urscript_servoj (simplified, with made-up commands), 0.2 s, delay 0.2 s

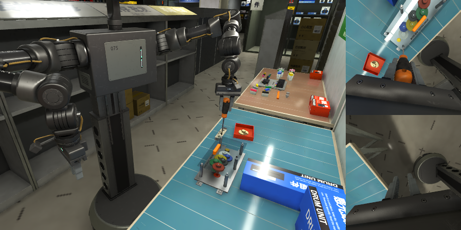R joints 105 62 -118 128 -74 -3 -116, 391 -390 180, 0 0 -100, -100 0 0, 24. L joints 115 36 -124 109 -65 13 112, 508 287 242, 1 -1 -100, -74 -67 0, 33. Torso joints 806. Base. Camera 979 -535 661, -64 63 -45, 70 72 2
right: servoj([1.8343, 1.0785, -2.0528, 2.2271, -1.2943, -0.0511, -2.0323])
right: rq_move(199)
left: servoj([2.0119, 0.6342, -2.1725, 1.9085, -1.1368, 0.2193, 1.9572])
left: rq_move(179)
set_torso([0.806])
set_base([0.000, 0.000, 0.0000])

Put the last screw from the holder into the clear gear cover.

right: servoj([1.8314, 1.0790, -2.0540, 2.2261, -1.2921, -0.0546, -2.0340])
left: servoj([1.9885, 0.6320, -2.1821, 1.9094, -1.1197, 0.1966, 1.8723])
left: rq_move(252)
set_torso([0.807])
set_base([0.000, 0.000, -0.0001])
